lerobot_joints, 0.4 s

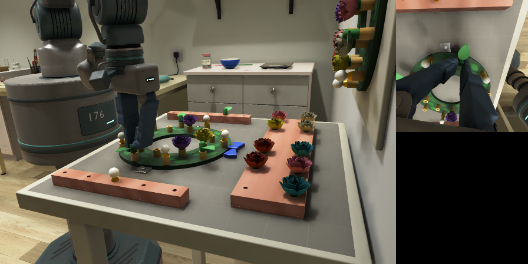R joints 24 44 98 0 38 -107, 552 -238 834, 0 0 -100, -99 14 0, 10. Torso joints 164. Camera 942 -617 1024, -52 80 -31, 84 53 -5
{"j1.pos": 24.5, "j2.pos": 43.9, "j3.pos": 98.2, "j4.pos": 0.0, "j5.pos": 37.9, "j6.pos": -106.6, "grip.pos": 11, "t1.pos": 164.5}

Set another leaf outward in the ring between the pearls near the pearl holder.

{"j1.pos": 24.5, "j2.pos": 43.8, "j3.pos": 98.1, "j4.pos": 0.0, "j5.pos": 38.1, "j6.pos": -106.6, "grip.pos": 28, "t1.pos": 164.5}
